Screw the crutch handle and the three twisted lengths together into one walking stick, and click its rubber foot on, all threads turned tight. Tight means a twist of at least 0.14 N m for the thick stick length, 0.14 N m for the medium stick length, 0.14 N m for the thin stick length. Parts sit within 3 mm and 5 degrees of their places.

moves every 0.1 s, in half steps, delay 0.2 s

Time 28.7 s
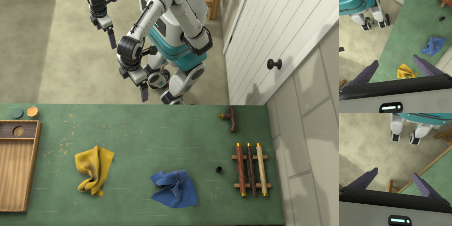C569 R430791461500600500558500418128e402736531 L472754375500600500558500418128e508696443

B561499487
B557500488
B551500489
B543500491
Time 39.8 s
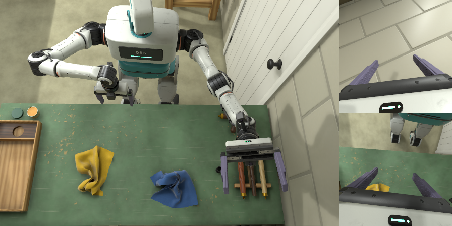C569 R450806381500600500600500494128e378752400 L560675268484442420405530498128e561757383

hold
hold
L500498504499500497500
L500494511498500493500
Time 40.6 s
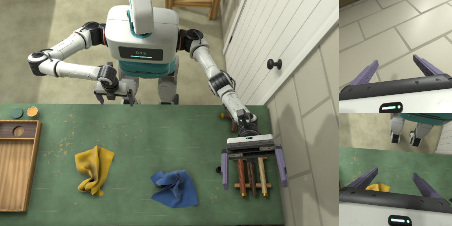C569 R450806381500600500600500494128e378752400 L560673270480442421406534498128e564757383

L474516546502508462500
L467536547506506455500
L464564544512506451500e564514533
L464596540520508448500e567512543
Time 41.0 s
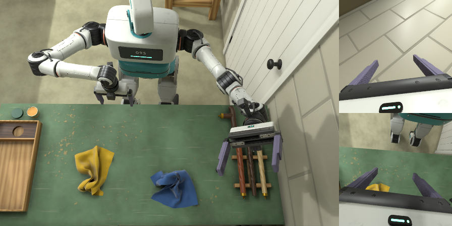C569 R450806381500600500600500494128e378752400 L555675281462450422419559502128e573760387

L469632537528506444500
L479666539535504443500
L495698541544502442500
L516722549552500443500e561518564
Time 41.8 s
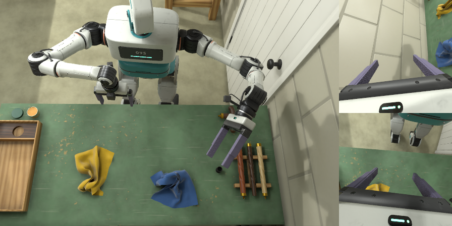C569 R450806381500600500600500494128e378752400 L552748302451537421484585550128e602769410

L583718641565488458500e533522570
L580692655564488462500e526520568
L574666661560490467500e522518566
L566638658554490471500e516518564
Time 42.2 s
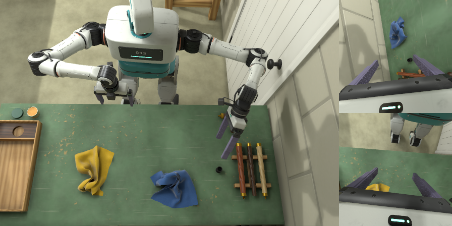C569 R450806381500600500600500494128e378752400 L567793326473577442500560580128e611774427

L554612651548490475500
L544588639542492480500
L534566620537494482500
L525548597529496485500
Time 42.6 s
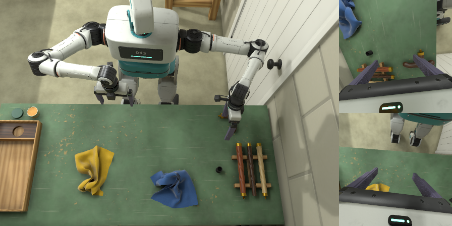C569 R450806381500600500600500494128e378752400 L583827364498598479502521598128e615778442

L517532573521496491500
L509518549515498495500e501508513
L504508523
L500502506503500499500
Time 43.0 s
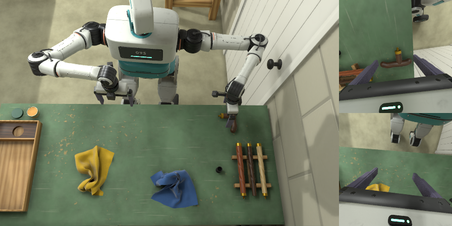C569 R450806381500600500600500494128e378752400 L588837383508600498499502600128e616779451

hold
hold
hold
hold
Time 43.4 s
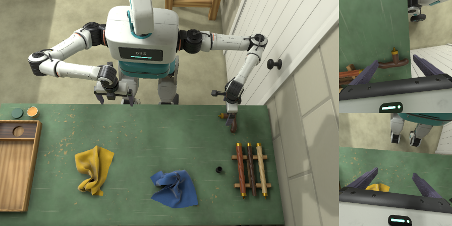C569 R450806381500600500600500494128e378752400 L588837385509600500499500600128e616780452

L500512500500500500465
L500526500500500500460
L499538502500500500460
L499546502500500500460
L500548500500500500460
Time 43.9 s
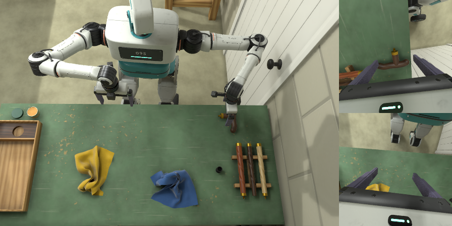C569 R450806381500600500600500494128e378752400 L588840385509600500499500600128e616780452

L503544499500500500460
L503532499
L503520499
L502510501
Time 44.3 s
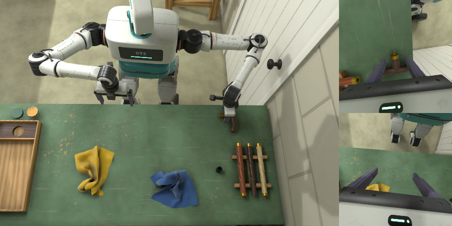C569 R450806381500600500600500494128e378752400 L588850385509600501499500600059e616780452

hold
L500500500
L500500500500500500460
L500500500500500500460
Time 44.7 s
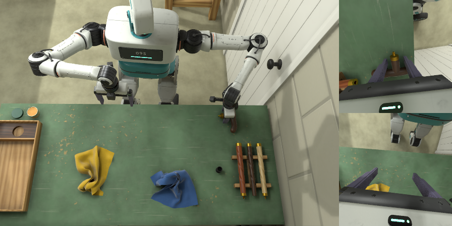C569 R450806381500600500600500494128e378752400 L588853385509600500499500600059e616780452

L500500500500500500460
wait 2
L500500500500500500460
L500502500500500500490
L500502500500500500490
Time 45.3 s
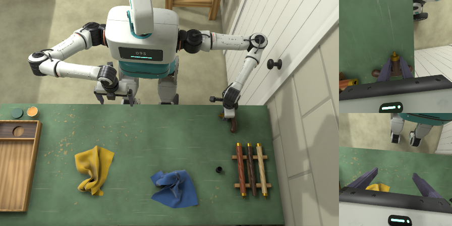C569 R450806381500600500600500494128e378752400 L588853385509600500499500600029e616780452

L500500500500500500490
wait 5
L497490501
L494476500
R500500500 L488458498500498500500
L484444498500494500500
L479446494500486500500
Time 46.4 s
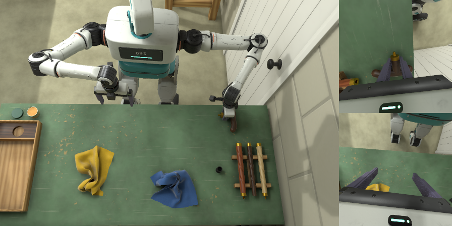C569 R450806381500600500600500494128e378752400 L588851385509600500499500600029e616780452

L475454493500478500500
L473466487500470500500
L472474485500466500500
L472478485500464500500
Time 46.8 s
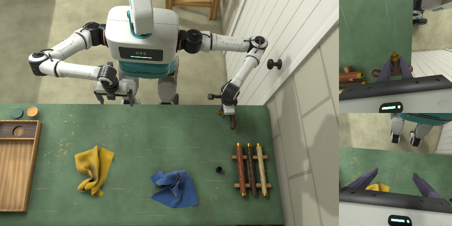C569 R450806381500600500600500494128e378752400 L583840384508600501489500599029e616780448

L471478487500464500500
L471478487500464500500
L472478485500464500500
L472478485500464500500
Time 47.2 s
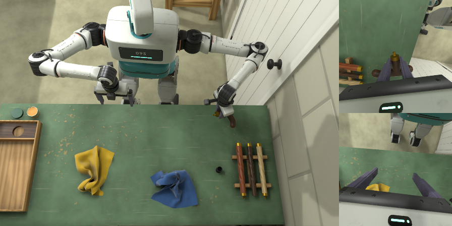C569 R450806381500600500600500494128e378752400 L578835381508600503466500594029e615780439

L471478487500462500500
L471478487500462500500e487488467
L472478485498464499500
L472480485498464499500
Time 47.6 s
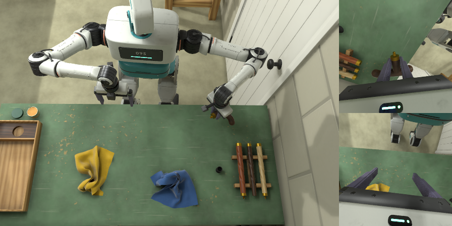C569 R450806381500600500600500494128e378752400 L570829378506600506438500578029e613779431

L473482487500464500500
L475484488502464501500
L475488488500462500500
L475490488500462500500
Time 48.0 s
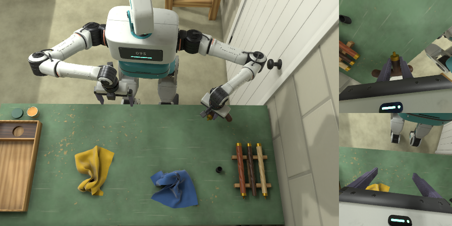C569 R450806381500600500600500494128e378752400 L564825375505600507418500558029e610777424

R500500500500500500494 L476490489500464500500
R505502498500500496500 L476490489500464500500
R513502494500500489476 L476490489500464500500
R524502488499500480500 L477490487500464500500
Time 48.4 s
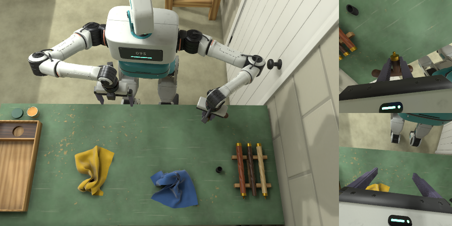C569 R450806381500600500600500494128e378752400 L559823372502600508405500532029e608776418

R534504483500498472460 L477490487500462500500
R539506481499498468474 L476490489500462500500
R543506478498498465479 L476490489500464500500
R545504478499500463500 L475490488500464500500e487488482
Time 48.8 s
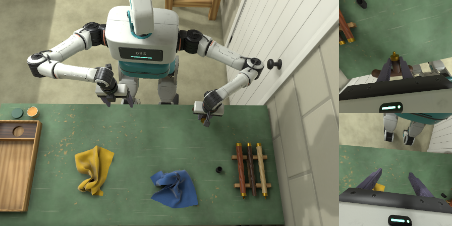C569 R455807379514599500599486495088e375756401 L554821370500600509400500504029e605775414

R545504478499500463495 L475490488500464500500e489486485
R543502476499498463500 L476490489500464500500
R543502478499498463500 L477492487500462500500
R545500478499500463500 L477490487500462500500
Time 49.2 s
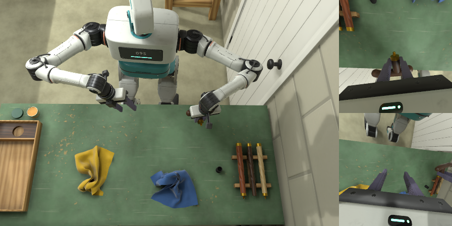C569 R464808374540592499592460496062e370765401 L548819367498600508403500476029e603773410

R543500478499500463500 L476490489500464500500
R541500477499500463500e489544506 L476490489500464500500
R540500479499498463500e488542508 L477492487500464500500
R540500479497498463500e496550505 L477492487500464500500
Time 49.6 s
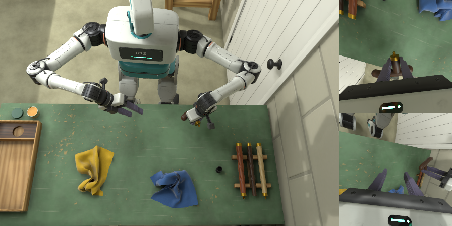C569 R474808369563577500577437497062e367776402 L543817364495600507414500449029e600771407

R541498477499500463500 L476490489502462501500
R541496477499500463500 L476488489502462501500
R540498479499500463500 L477490487500464500500
R538498478499500463500 L477490487500464500500
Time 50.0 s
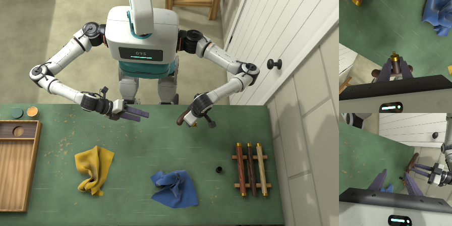C569 R483808364582557500557418498062e366786403 L538815362494600506432500427029e597770404

R538496478499498463500 L477490487500464500500
R538496478499498463500 L477490487500464500500
R536498479499500463500 L477490487500462500500
R533498481498500465500 L477490487500462500500
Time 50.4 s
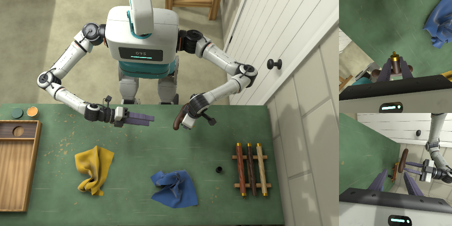C569 R491807360594535500535406499062e369801403 L533813359492600504452500412029e594768401

R529498481499500470500 L477490487500464500500
R520498486500500478500 L479492488499466502500
R514498492501502487500 L480492490499470502500
R508498497500502494500 L485494494500478500500
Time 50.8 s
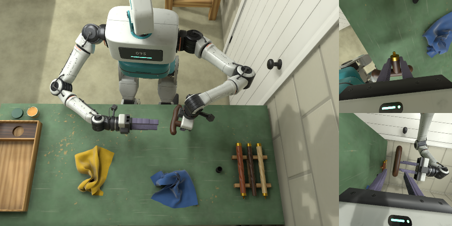C569 R498807355600509501509400500062e378817404 L528811356492600502479500402029e591766398

L491496496500486500500
hold
R499500502
L500498500
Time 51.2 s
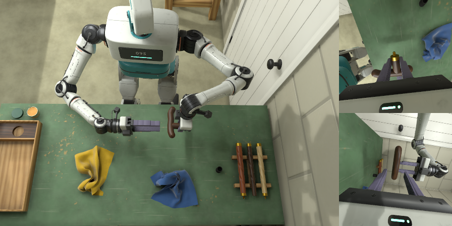C569 R501807353600500501500400500062e381821405 L524810354491600500500500400029e588765396

hold
hold
R509500499
R521500502
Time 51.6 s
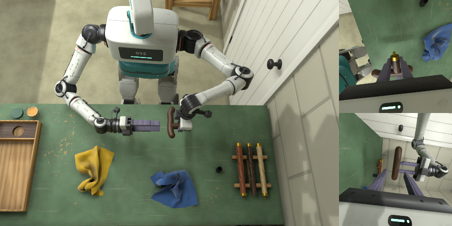C569 R501807354600500501500400500062e381821405 L524809354491600500501500400029e588765396

R533500502
R542500501e524492481
R547502501
R545502500
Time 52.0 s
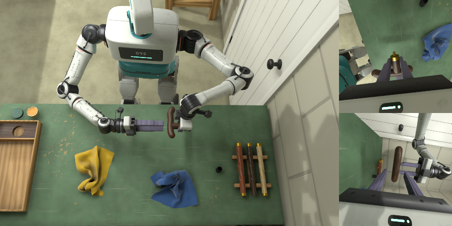C569 R506807354600500501500400500062e384821404 L524809354491600500501500400029e588765396

R543500499
R540500500
R530500501
R519500501
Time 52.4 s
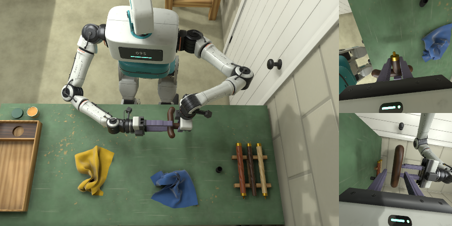C569 R515807354600500501500400500062e390820400 L524809354491600500501500400029e588764396

hold
hold
hold
R500500500500500500460
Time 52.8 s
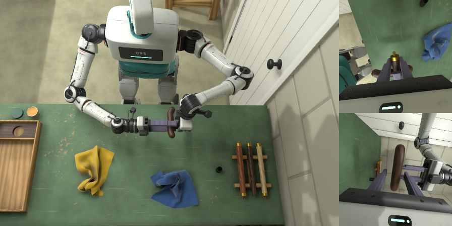C569 R520807354600500501500400500062e394820398 L524809354491600500501500400029e588764396

R502500501500500500460
R502500501500500500460
hold
R500500500500500500460
R500502500500500500470
hold
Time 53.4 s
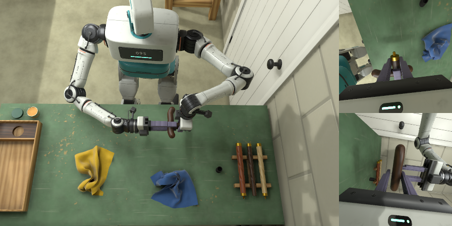C569 R520807354600500501500400500039e394820398 L524809354491600500501500400029e588764396

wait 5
L500498500500500500504
hold
R500500500 L500498500500500500523
L500496500
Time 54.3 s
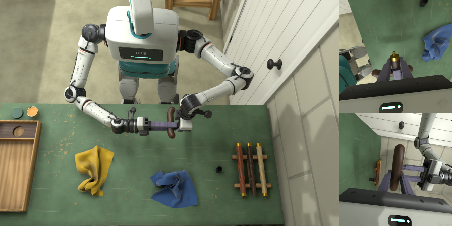C569 R520807354600500501500400500029e394820398 L524810354491600500501500400029e588765396

L508488501500500500519
L517476500
L530472499501506498500e508480514
L542476497499514497500e514478520
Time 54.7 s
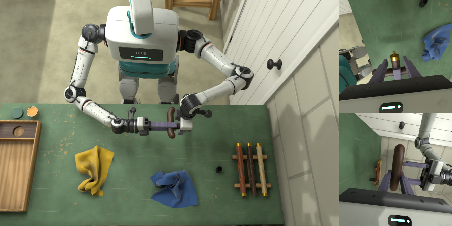C569 R520807354600500501500400500029e394820398 L525808354491600500501500400056e589764396

L549488495497520497500e517486522
L555506491496526494500e522502521
L557520490497532492497e523512519
L557528492497536492500
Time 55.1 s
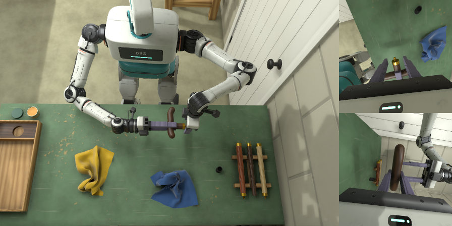C569 R520807354600500501500400500029e394820398 L533803353493600500491499400056e592761400

L557528490497536492500
L557526490497534492500
L556526489496534494500
L556526489496534494500
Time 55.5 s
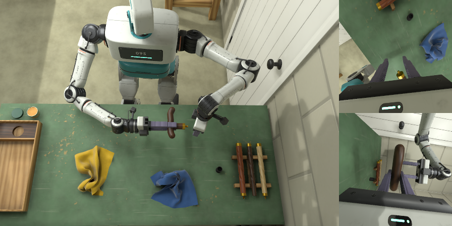C569 R520807354600500501500400500029e394820398 L546809351498600498466498406053e597764404

L557526490497534492497
L558526488495534492500
L556526487494536493500
L556526489496536494500
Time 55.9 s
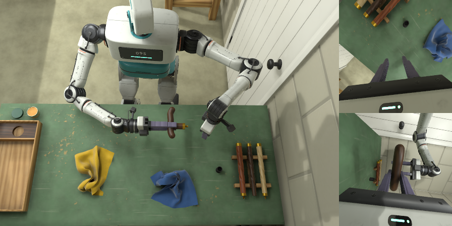C569 R520807354600500501500400500029e394820398 L557814349501600496445497417050e601768409

L556526489497534492500
L556526489497534492500
L556526489497534492497
L556526489494534493500
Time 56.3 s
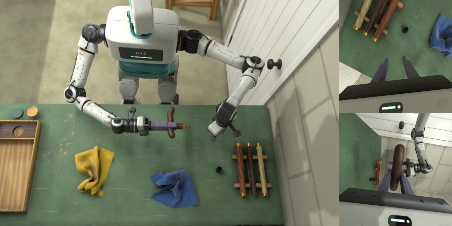C569 R520807354600500501500400500029e394820398 L571820346505600492422498437050e605771414

L556526489494536493500
L556526489497536492500
L556526487497534492500
L556526489496534494500
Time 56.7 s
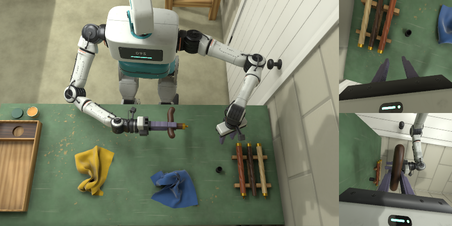C569 R520807354600500501500400500029e394820398 L583826344507599487408501460047e609775420

L553524490496534494497
L549522491496530494500
L540518492496524494500
L526512495498516495500
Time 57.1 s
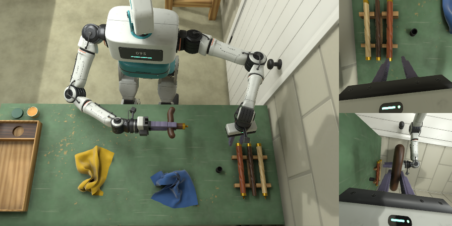C569 R520807354600500501500400500029e394820398 L596832341508598482401505485044e611777425

L514508497499508497500
L505502498498504499500
hold
hold
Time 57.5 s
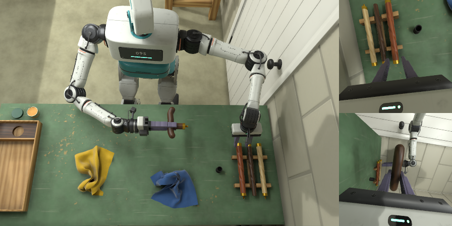C569 R520807354600500501500400500029e394820398 L602835340508598480400508499044e612778427

hold
L500500500
L500502500
L501512498
L502524494
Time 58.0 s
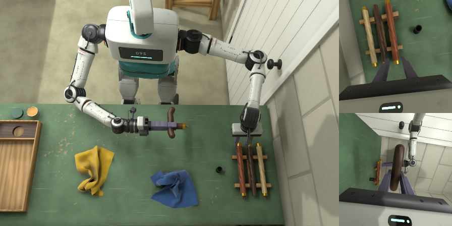C569 R520807354600500501500400500029e394820398 L602835340508597479400508499044e612778427

L504536491e496498494
L504546491
L504544491
L503542493
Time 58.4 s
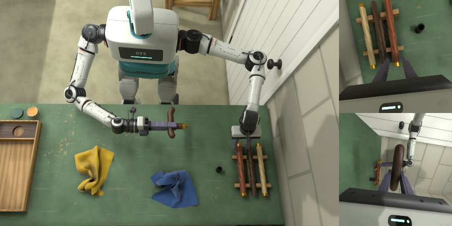C569 R520807354600500501500400500029e394820398 L602840339508598479400508499044e611778426

L503530493
L502520494
L501510498500498500500
hold
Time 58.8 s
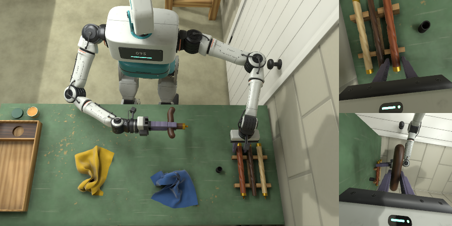C569 R520807354600500501500400500029e394820398 L603849337508598479400508499044e611779425

hold
L500498500500500500460
L500500500500500500460
L500500500500500500460
L500500500500500500460
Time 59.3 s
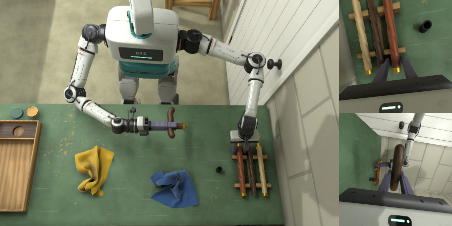C569 R520807354600500501500400500029e394820398 L603850337508598479400508498044e611780424

L502500501500500500490
L503500499500500500490
L503500499500500500490
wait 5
L502496507
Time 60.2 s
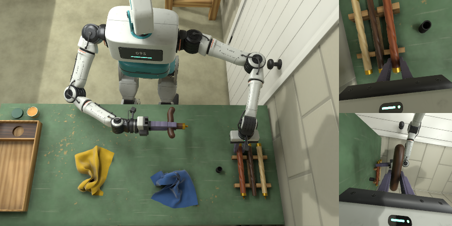C569 R520807354600500501500400500029e394820398 L603850337508598480400508498028e611780424

L502488516
L501474532
L500456549
L498438561
L494436543498496499500
